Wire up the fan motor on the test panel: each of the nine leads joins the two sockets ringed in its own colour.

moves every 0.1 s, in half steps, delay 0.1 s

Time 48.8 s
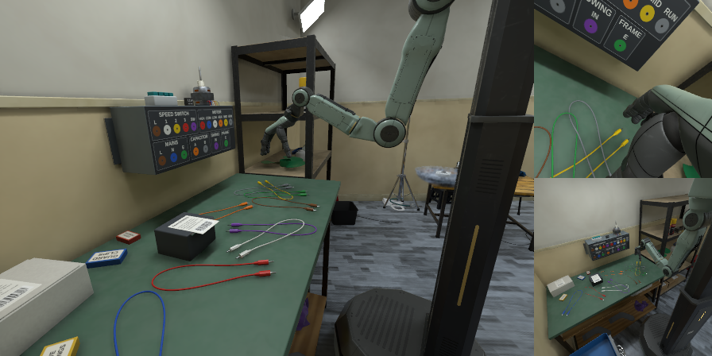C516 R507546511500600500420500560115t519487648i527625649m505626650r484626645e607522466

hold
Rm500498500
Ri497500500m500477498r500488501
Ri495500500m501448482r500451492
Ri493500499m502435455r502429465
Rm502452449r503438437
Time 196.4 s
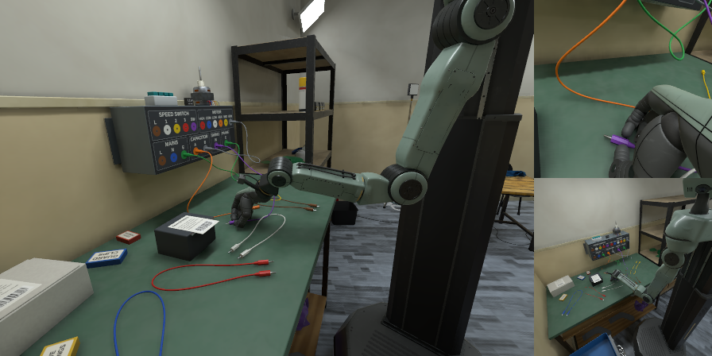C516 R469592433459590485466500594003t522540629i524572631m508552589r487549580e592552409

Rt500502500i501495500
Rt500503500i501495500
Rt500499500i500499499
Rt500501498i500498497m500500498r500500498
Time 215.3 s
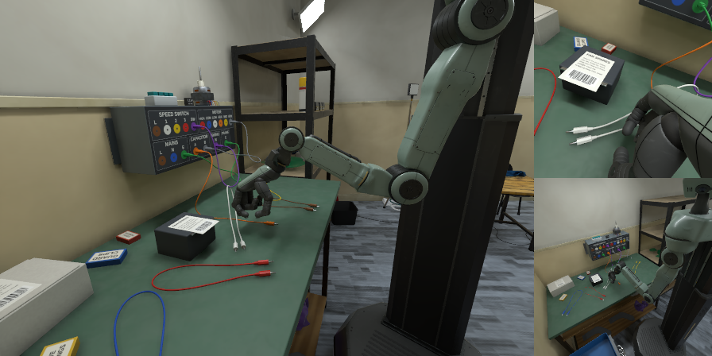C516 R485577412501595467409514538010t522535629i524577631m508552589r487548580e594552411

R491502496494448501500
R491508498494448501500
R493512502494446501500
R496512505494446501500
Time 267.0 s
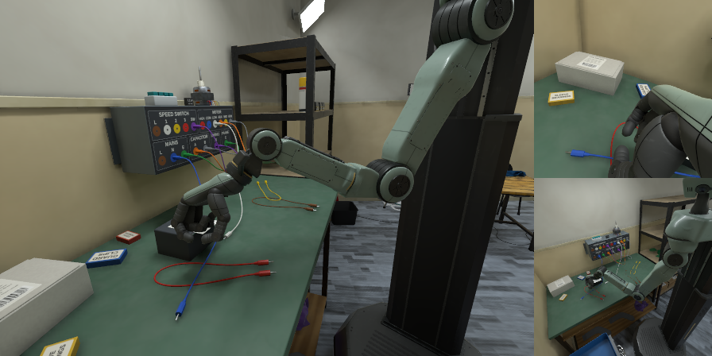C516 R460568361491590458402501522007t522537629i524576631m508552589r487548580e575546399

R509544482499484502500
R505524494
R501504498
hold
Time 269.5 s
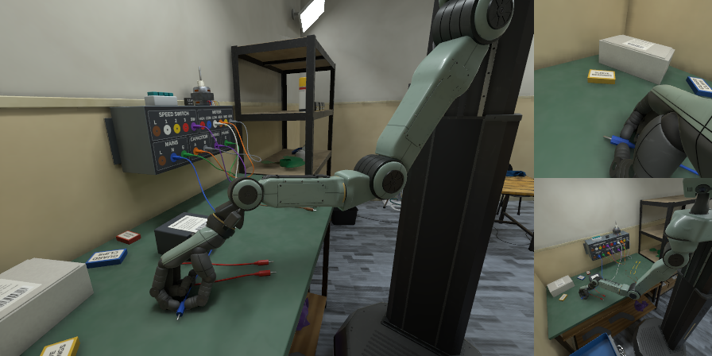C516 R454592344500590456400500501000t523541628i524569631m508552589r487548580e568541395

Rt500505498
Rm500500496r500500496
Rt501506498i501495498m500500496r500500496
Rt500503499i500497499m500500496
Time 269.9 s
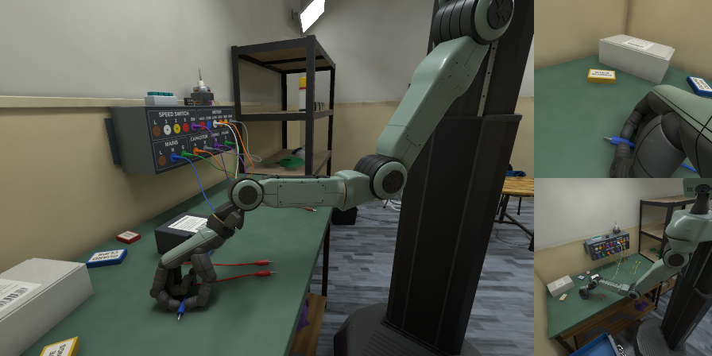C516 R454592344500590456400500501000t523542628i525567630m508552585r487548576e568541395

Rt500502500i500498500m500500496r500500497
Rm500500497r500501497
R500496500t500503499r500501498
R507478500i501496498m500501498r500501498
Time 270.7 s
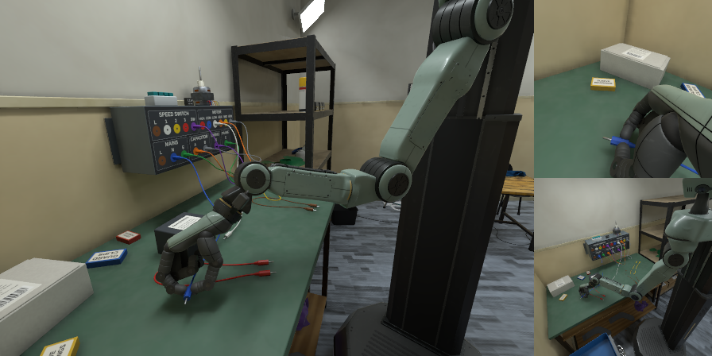C516 R460581344499590456400499501000t522542628i525567631m508554577r487550569e572544395

R534426568506524499500t501508496i501493496m500500499r500502499
R518436589504534501500t501509496i501492496
R506446600504542501500t501510495i501491495
R503454605505544504500
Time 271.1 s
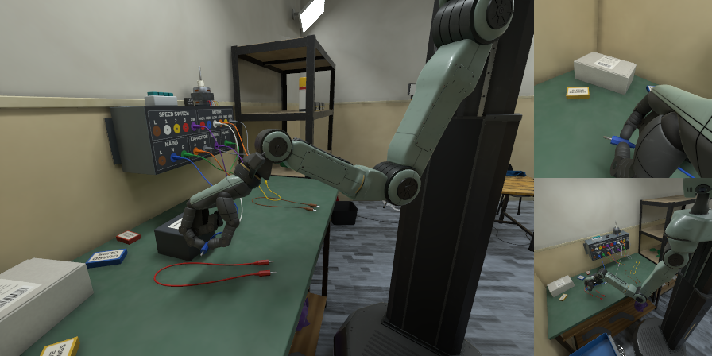C516 R465566360489591460402498522000t522542628i525567630m508554576r487552568e579547398

R500454606505544504500t502511495i502490495r500500499
R503454605504546505500
R506452605504546505500
R510450603504546505500
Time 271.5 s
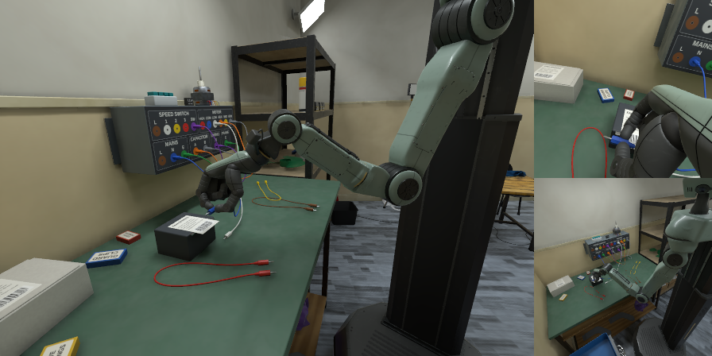C516 R465556383473591468416494553000t523543628i525567631m508554576r487552567e582549401

R511446601505546506500
R513444598504546505500
R513442598505548504500
R513440598506548502500
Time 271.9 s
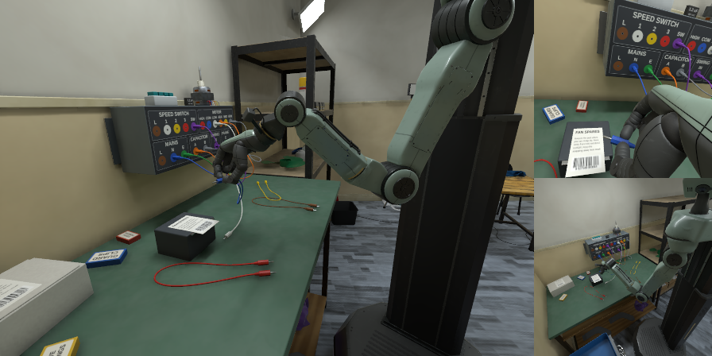C516 R468544406461590481439490579000t523543628i525567631m508554576r487552567e581549403

R511442598506546502500
R508442599505546504500
R509442597505546504500
R512444597506544505500
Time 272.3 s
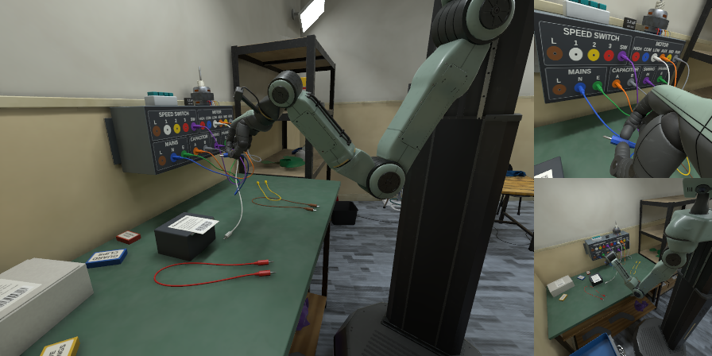C516 R470531428455589499470486594000t523543628i525567631m508554576r487552567e573545405

R515444597506544505500
R519442597506546505500
R520440596507546508500
R521440594507546508500
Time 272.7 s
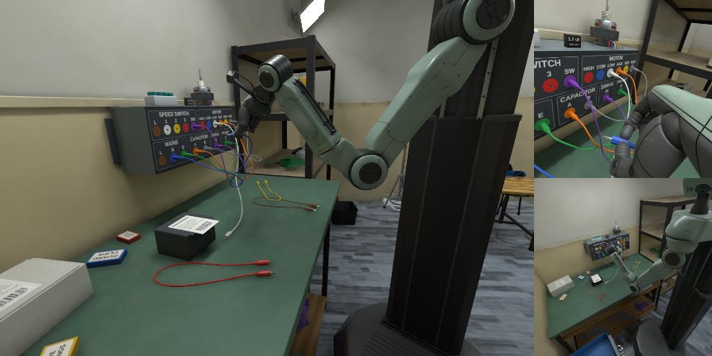C516 R474518450453587517503482598000t523543628i525567631m508554576r487552567e563540408

R520440596505546506500
R509444597504548505500
R490454596499548504500
R457484576494534501500
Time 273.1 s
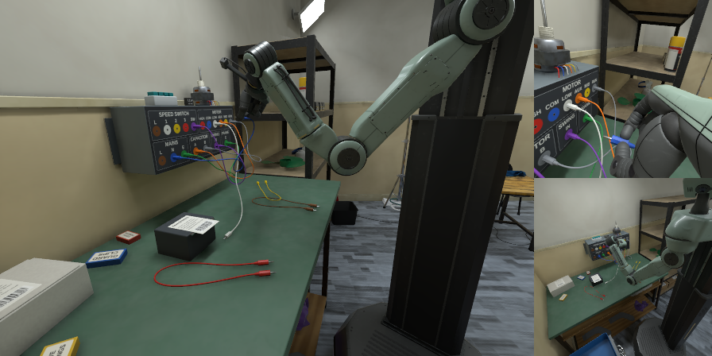C516 R477506472458584535537481591000t523543628i525567631m508554576r487552567e552531415

R432514554491518496500
R423530539491510496500
R422538533494504498500
R431536528
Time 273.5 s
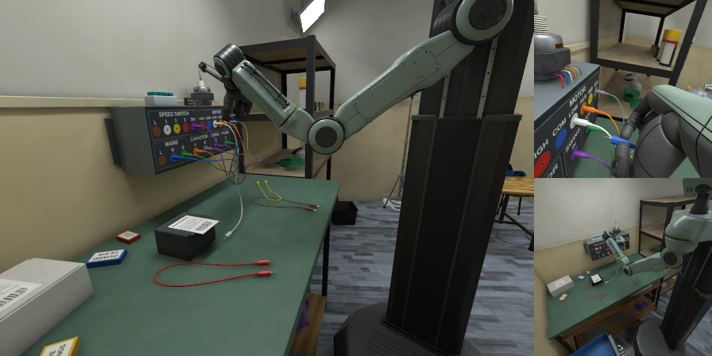C516 R462510483466587535550485585000t523543628i525567631m508554576r487552567e540518422

R446526522499500502500
R464512511
R483504502
Rt501509496i501492496
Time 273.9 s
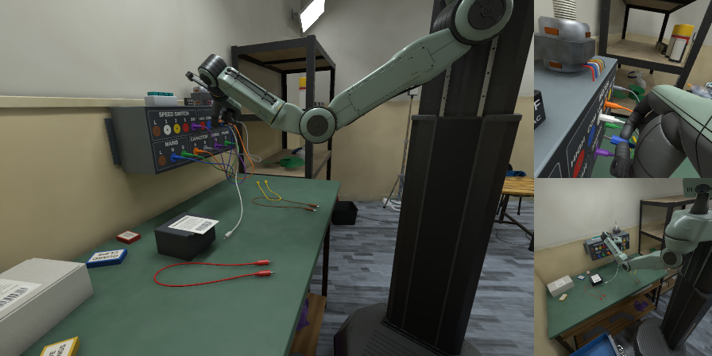C516 R452514487466588534551486585000t523543628i525567631m508554576r487552567e535510424

R501500498500498500500t501506497i501495498m500500499
Rt501505498i501496499
Ri501496498
R494500501
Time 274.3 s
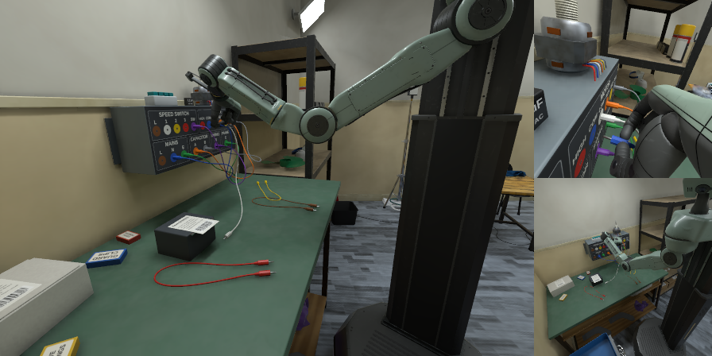C516 R452514487466588534550486586000t523542629i525567631m508554575r487552567e535510424

R485500503
R482500504
R486498502
R492498501
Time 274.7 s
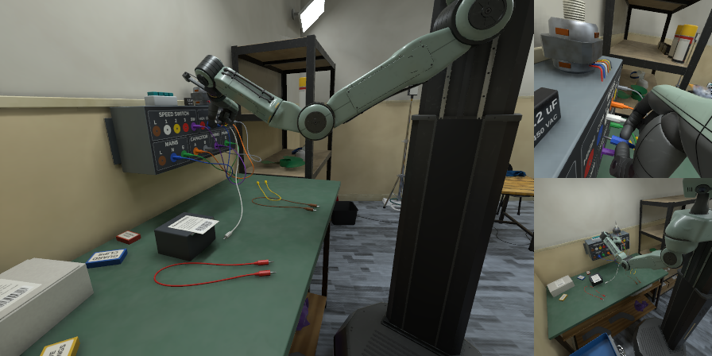C516 R449515488466588534550486586000t523542629i525567631m508554575r487552567e533508425

R494500501
R496498502
R496498502
R496498502
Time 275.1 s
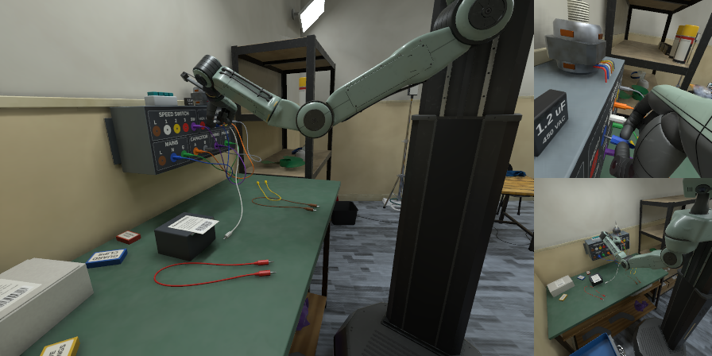C516 R448514488466587534550486586000t523543629i525567631m508554575r487552567e533507425

R498496503
R498496503i501495497
Rt501506497i501494497
Rt501508496i501493496m500500501
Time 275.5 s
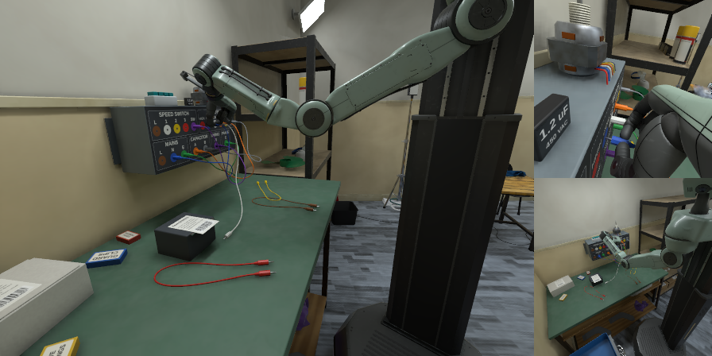C516 R448514489466588534550486586000t522543628i525567631m508554575r487552567e532506425

Rt502509496i501492496
Rt502510495i501491495
Rt503516491i503485491m500500501r500499501
R499500504t504524486i505478486
Rt504524485i505478485
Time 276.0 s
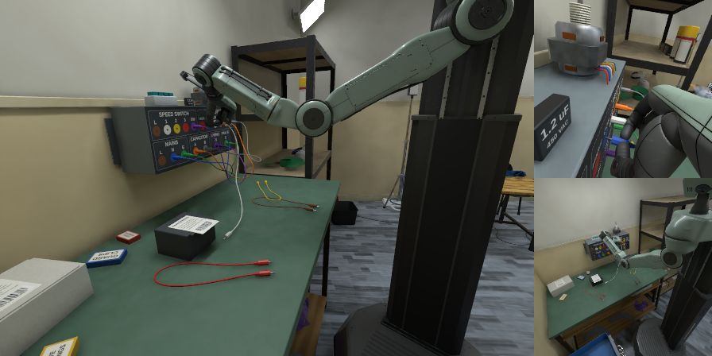C516 R448514489466587534550486586000t522543628i525567631m508554576r487552567e532506425

R499500504t504525485i504477484
R496500505i505477484m500500499r500501500
R492500507
R490500507
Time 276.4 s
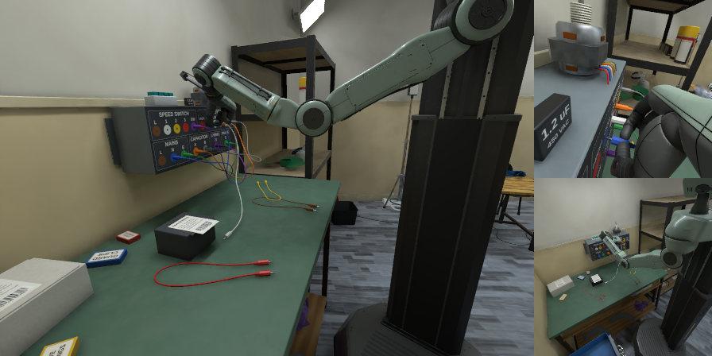C516 R447514489466588534549486586000t522543629i525567631m508554577r487551568e532505425

R491502508
R490502507
R486502509
R483502509
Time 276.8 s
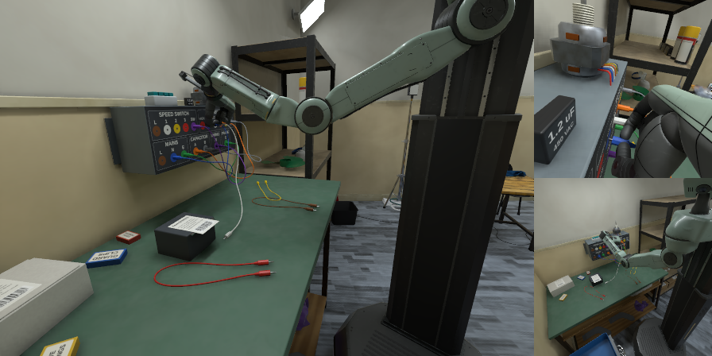C516 R446514489466588534550486586000t521543629i525567631m508554576r487552568e531504426

R483502509
R484502508
R484502508
hold
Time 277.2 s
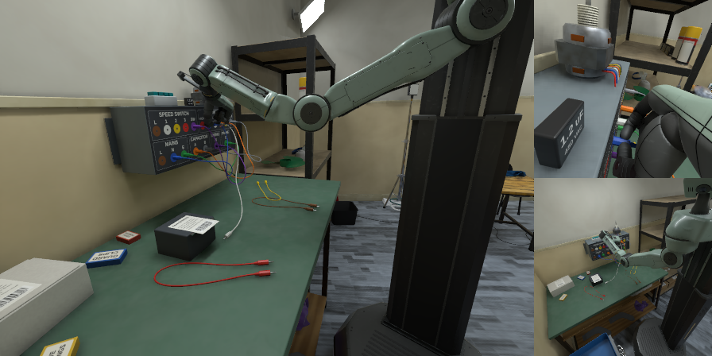C516 R445513490466588534550486586000t520544628i525567631m508554576r487552568e530502426

R484504508
hold
hold
R491504506
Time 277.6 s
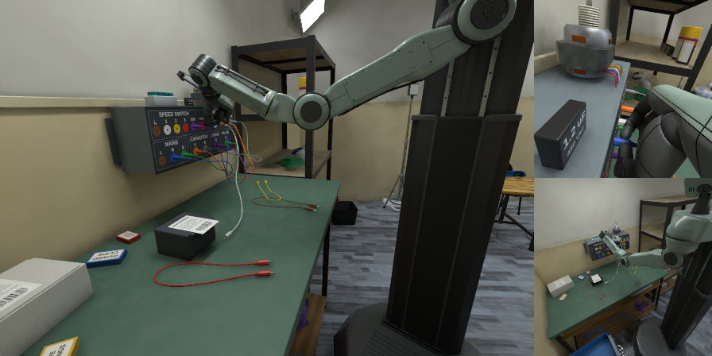C516 R445513490466587534550486586000t518544628i524567632m508554576r487552568e530501426

R498504503
R503504500
R507504498
hold
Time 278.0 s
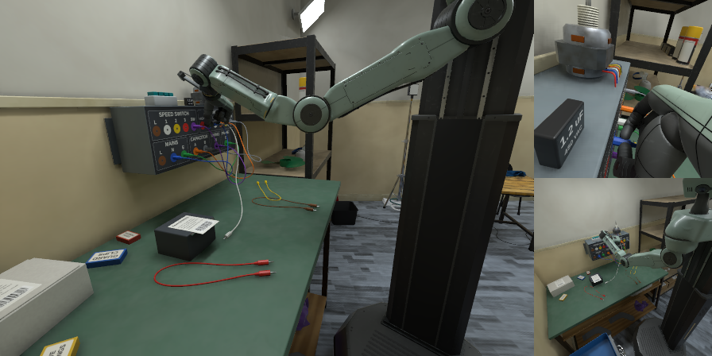C516 R445514490465587534549486586000t520544628i525567632m508554576r487552568e531503426

R506502499
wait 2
R502502501t502513493i502487492
R500502500t499500500i500499500
R498502499t500499500i500501500
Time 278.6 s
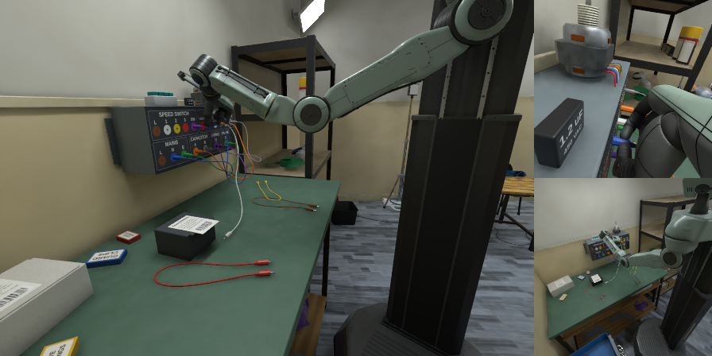C516 R445513490466588534549486586000t520543628i524567632m508554576r487552568e531503426

R501498498i501500500
R521484489i501500500
R546470480t501500500i500500499
R565470471500498500500t500496500i499504500
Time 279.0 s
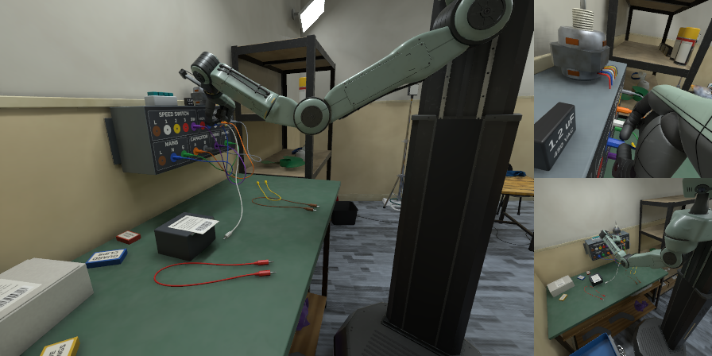C516 R448511489466588534550486586000t520542629i525568632m508554576r487552568e531504426

R578480467t501493500i498509499m500499506r500498505
R566502457498486496500t502493500i499509499m500499507r500499506
R539532442493464490500t502496500m500501508r500499506
R520550435492450487500t501499500m500500507r500499506
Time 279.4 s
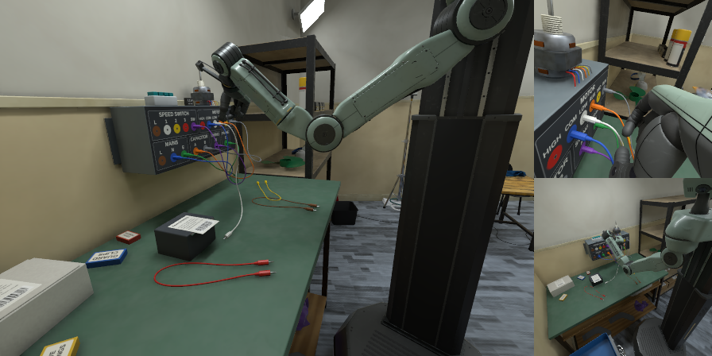C516 R462509480464588529541487590009t521536628i524576631m508553581r487550573e539516422

R508552433492446487500m500500506r500498505
R502546431493444490500m500499505r500498505
R500542430496444492500
R502540428498444493500
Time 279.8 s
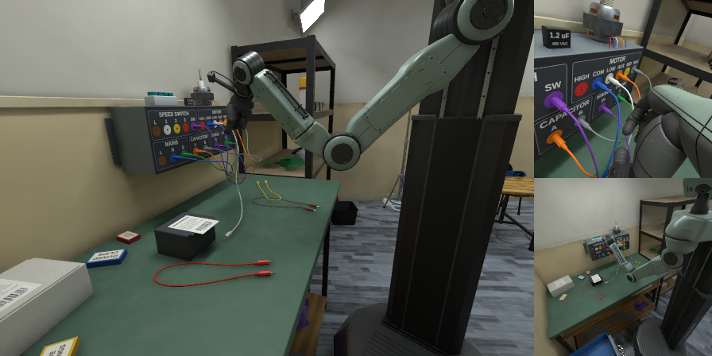C516 R464520464464593510500490599010t522535628i524577630m508553589r487548579e550529419

R503538430498442493500
R506538429498442493500
R509538429499444494500
R509540429499444494500
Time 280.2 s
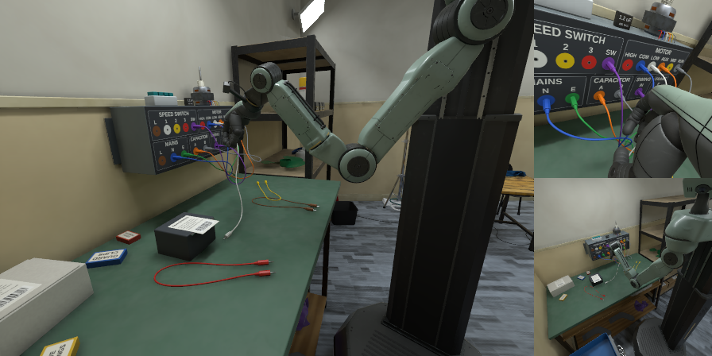C516 R465529447468595494457491590010t522535628i524577630m508552589r487548580e560537416

R510540430498444493500
R512542431496442492500
R514544432495442494500
R514544435492444494500
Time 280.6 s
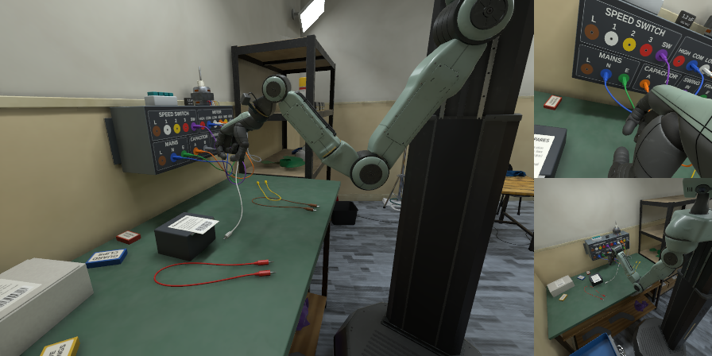C516 R468538431479596482423495563010t522535628i524577630m508552589r487548580e569542415

R516544437489444494500
R514544438491444496500
R514544435492444494500
R511542433492444494500
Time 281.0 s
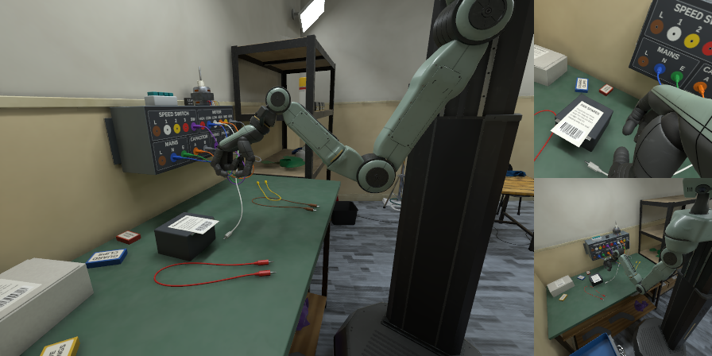C516 R472548416493596471403501526010t522535628i524577630m508552589r487548580e574545416

R510544430492442494500
R510544430494444495500
R509542429496444495500
R509540429496444495500
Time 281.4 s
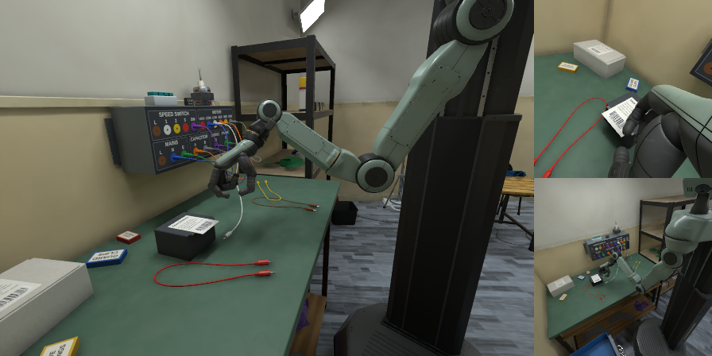C516 R475558401511594469402505482010t522535628i524577630m508552589r487548580e573545416

R510540427495442494500
R513538427495444494500
R514536425495444496500
R517536425495444496500
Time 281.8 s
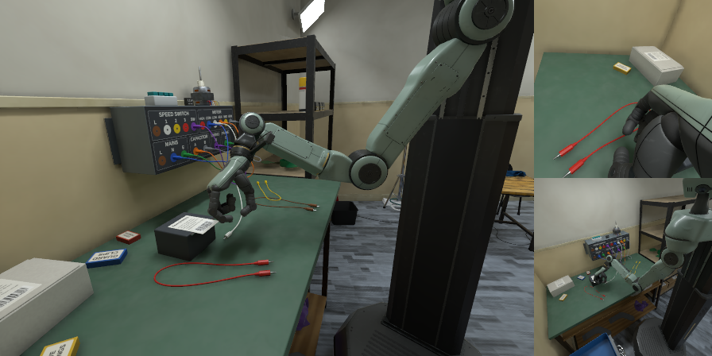C516 R479566385527593475419508442010t522535628i524577630m508552589r487548580e567541413

R521534426492444497500
R525534428490444497500
R524536433488448499500
R524540443490456500500
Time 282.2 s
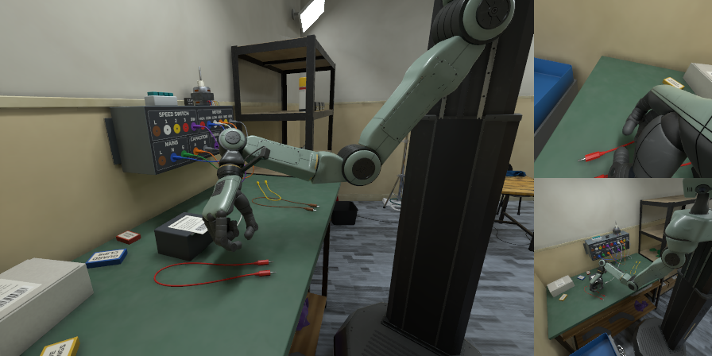C516 R484574369538591484451505413010t522535628i524577630m508552589r487548580e559537408

R520544457490468500500
R512536474493482500500
hold
R500502500
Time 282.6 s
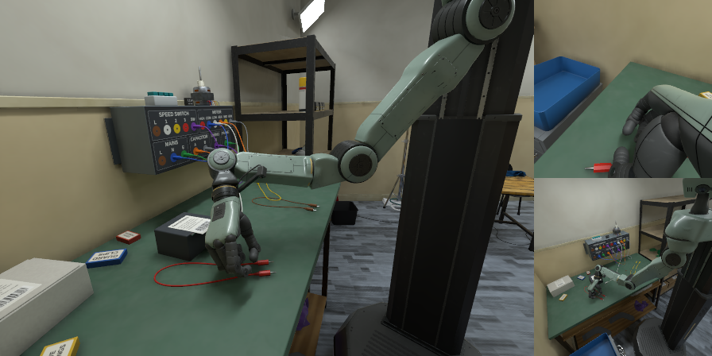C516 R488582361542590487470500404010t522535628i524577630m508552589r487548580e554533404

hold
hold
R507506528
R515512557
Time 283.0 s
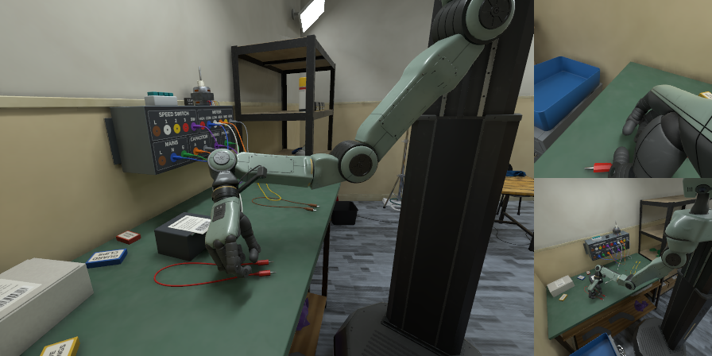C516 R488582362542590487470500405010t522535628i524578630m508552589r487548580e554533404

R520514573500502500500
R518516572
R513526545
R509536512
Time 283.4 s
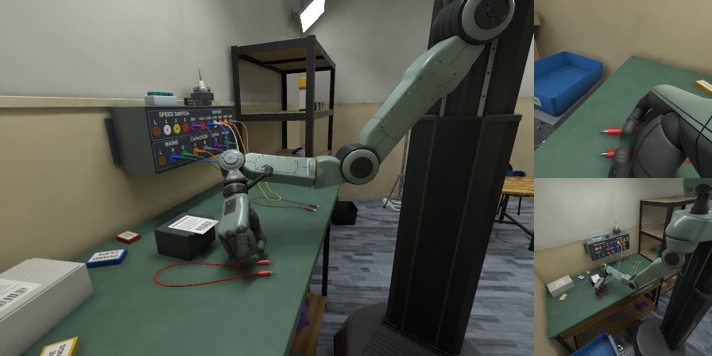C516 R492586377541590486469499405010t522535628i524577630m508552589r487548580e559536410

R504532498
R503520500
R499508502
R500502500
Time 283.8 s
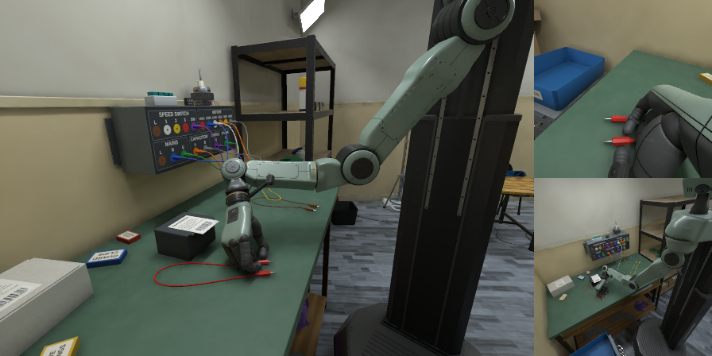C516 R493592377542590486469500405010t522536628i524577630m508552589r487548580e559537411

hold
Rt500501500i500498500
Rt500504500i500495500
hold
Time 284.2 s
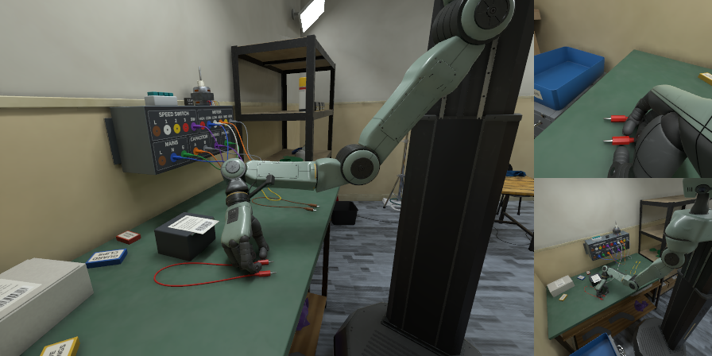C516 R493592377542590487469500405009t522536628i524577630m508552589r487548580e559537411

Ri501495500
Ri501495500
Rt500501500i501495500
Rt500502500i500495500
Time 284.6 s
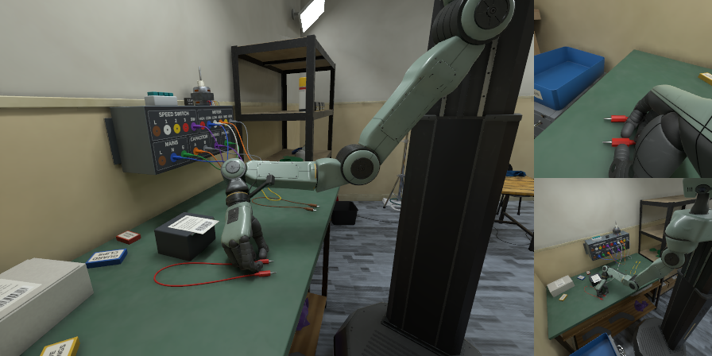C516 R493592377542590487469500405003t523540628i525570631m508552589r487548580e559537411

Rt500503500i500495500
Rt500499500i500499499
R500502500t500502499i501498498m500500499r500500498
Rt500504498i501496497m500500496r500500496
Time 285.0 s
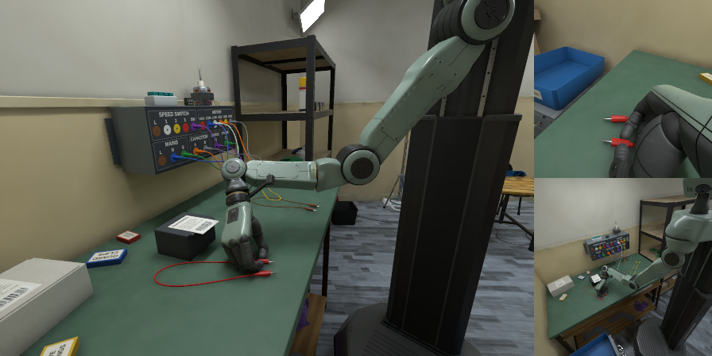C516 R493592377541590486469500405001t523540628i525568631m508552589r487548580e559537411

Rt500505498
Rt500506498i500495498m500500496r500500496
Rm500500496r500500497
Rt500504499i501497499m500500496r500500497
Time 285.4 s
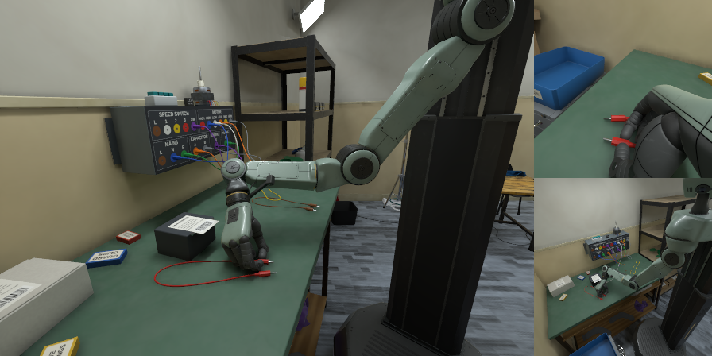C516 R493592377542590486469500405000t523541628i525567630m508553585r487548575e559537411

Rm500500496r500501497
Rt500505498i501496498m500500496r500501497
R500498500t500507497i501494497m500500496r500501497
R506480499500504500500t500510496i501492496m500500497r500501497
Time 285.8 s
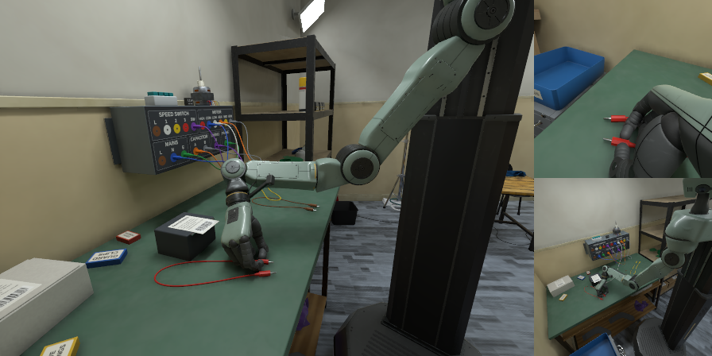C516 R493592377542590486469500405000t523541628i525567630m508553580r487549571e559537411

R514460498499508502500t500507497i500494497m500501497
R527450498499512502500t500504499i500497499r500501498
R537446498498516503500t500504498i501495498r500502498
R544446498499520504500t500506497
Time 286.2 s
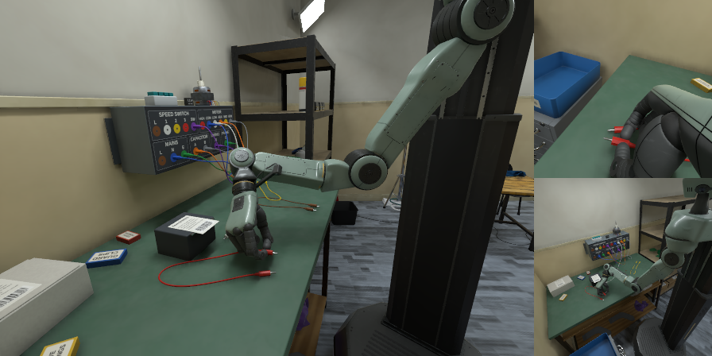C516 R496583377539591483462499407000t522542628i525567630m508554576r487550568e565541411

R550448500499524504500t501507497i501493497
R552448502498526503500t501508496i501493496
R550446503496530502500t501509496i502492496
R550440508495534504500t501509495i502491495
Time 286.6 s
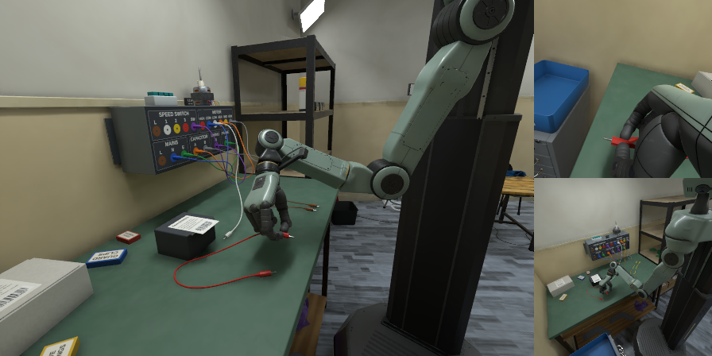C516 R507571377531592475445496416000t523542628i525566630m508554576r487552567e581548411

R550436510494538505500t501511495i502490495
R545432514495546504500
R539430517495552504500
R522434524496554502500
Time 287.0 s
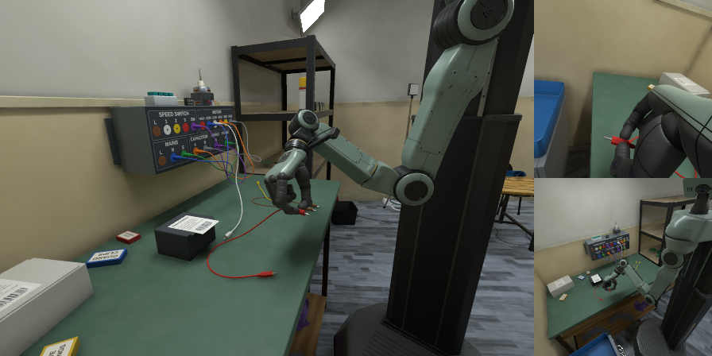C516 R516557379517592464422490439000t523542628i525566631m508554576r487552567e597553411

R500444530499554502500
R478454536502556501500
R463462542503556500500
R452468549504556501500
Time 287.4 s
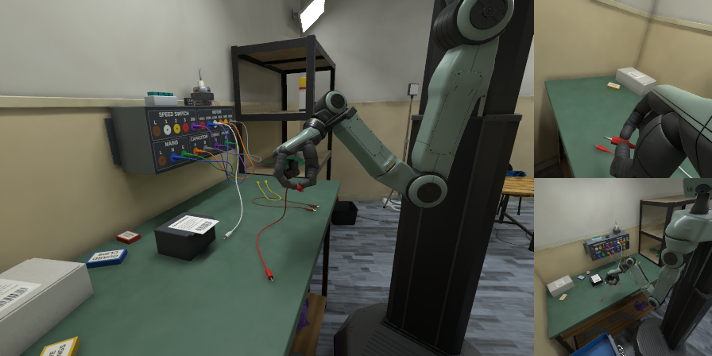C516 R514545386499592460403489476000t523542628i525566631m508554576r487552567e606555410

R443468555505556504500
R442466556504556505500
R442464556502556507500
R445462556502556507500
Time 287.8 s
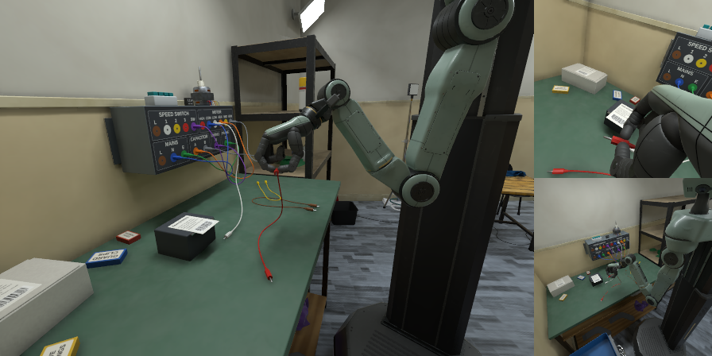C516 R501537398481592466403487518000t523542628i525566631m508554576r487552567e601554410

R450462555503556510500
R456460552502556511500
R459462547502554511500
R462464544500556510500
